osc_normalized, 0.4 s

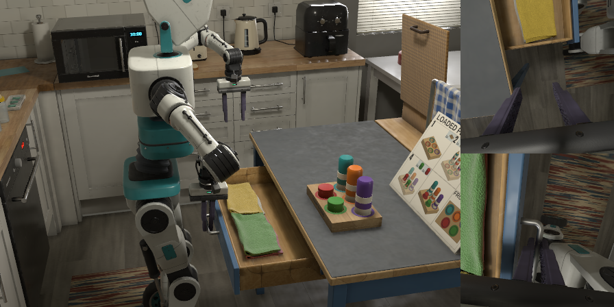R 153 -230 744, -7 0 -100, -100 -2 7, 12. L 330 212 972, 0 0 -100, -100 -2 0, 60. Base. Camera 3 -1851 1776, 13 90 -42, 99 -16 -3

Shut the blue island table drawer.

[0.060, 0.002, 0.002, -0.001, -0.032, 0.011, 0.87, 0.000, 0.000, 0.000, 0.000, 0.000, 0.000, 0.06, 0.000, 0.000, 0.000]
